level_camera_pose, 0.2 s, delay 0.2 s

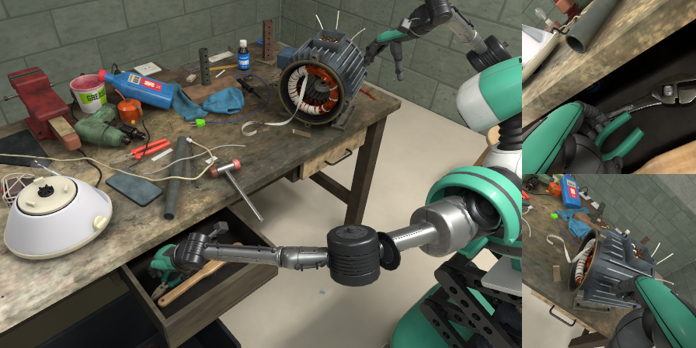R 347 527 1080, 0 100 0, -65 0 76, 96, tips 15 -12 123, 21 106 124, 4 106 125, -13 107 122, -28 104 102. L -211 889 645, -2 100 2, 79 2 -61, 46, tips 15 -26 124, 20 -88 126, 4 -85 125, -13 -81 121, -28 -85 109. Camera 906, 0 65 76, 100 -1 0
R587632520500600500435500576096t500500500i500500500m500500500r500500500l500500500 L447722411498600502579502439046t500500500i500500500m500500500r500500500l500500500

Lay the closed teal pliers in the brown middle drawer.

L447722411498600502579502439048t500501500i500498500m500498500l500498500
